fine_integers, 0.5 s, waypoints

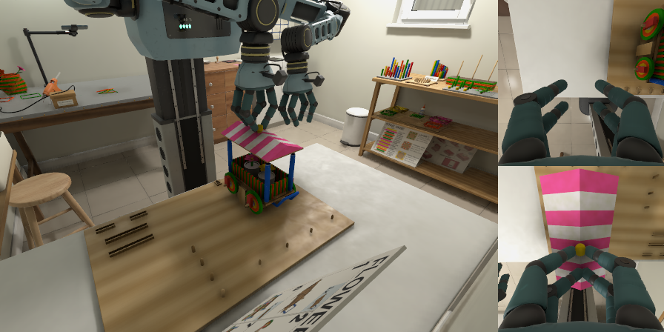R 387 -19 219, 0 -1 -100, 0 -100 1, 9, tips 19 -13 130, 19 12 131, -19 7 129, -19 -4 129. L 325 200 161, 17 -1 -99, -1 -100 1, 38, tips 19 27 131, 19 -27 131, -19 -27 131, -19 27 131. Base. Camera 829 -360 429, -69 51 -51, 59 80 0
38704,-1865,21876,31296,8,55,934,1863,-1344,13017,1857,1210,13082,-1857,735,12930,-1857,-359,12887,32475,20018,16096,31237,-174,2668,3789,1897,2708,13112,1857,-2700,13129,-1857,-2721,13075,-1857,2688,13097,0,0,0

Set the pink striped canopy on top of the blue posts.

38710,-1868,20576,31229,8,126,0,1863,-173,12566,1857,-711,12205,-1857,-714,12210,-1857,1011,12111,32471,19994,16103,31232,-173,2667,3790,1895,2633,13115,1857,-2693,13135,-1857,-2644,13071,-1857,2692,13092,-12,6,-1
